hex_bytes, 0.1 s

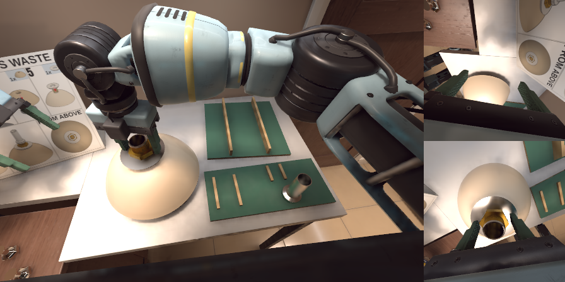R -165 330 246, -1 100 -1, 99 1 -13, 67. L -410 333 254, 37 93 1, 3 -2 100, 110. Base. Head -6 52. Camera 482, 0 78 62, 100 0 0

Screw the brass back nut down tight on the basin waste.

80A7FF80180A7EF55A64E800800800800800800000800800800800800
